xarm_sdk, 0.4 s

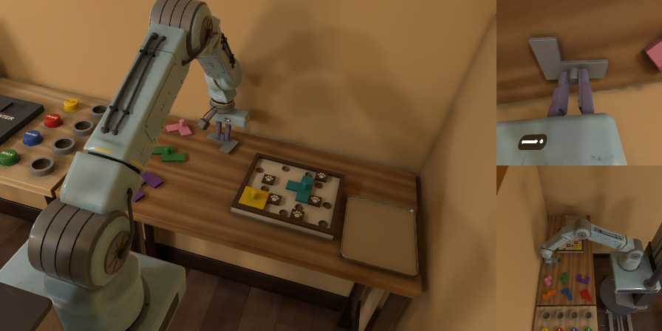R 665 -13 26, 0 1 -100, 2 100 1, 15. Base. Camera -249 -307 726, 74 16 -65, 28 -96 7
arm.set_servo_cartesian([665.1, -13.0, 26.1, 179.2, 0.1, 178.7])
arm.set_gripper_position(173)
base.move(0.0, 0.0, 0.0)

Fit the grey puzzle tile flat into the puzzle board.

arm.set_servo_cartesian([656.9, -22.7, 64.4, 179.2, 0.2, 175.5])
arm.set_gripper_position(57)
base.move(0.0, 0.1, 0.0)
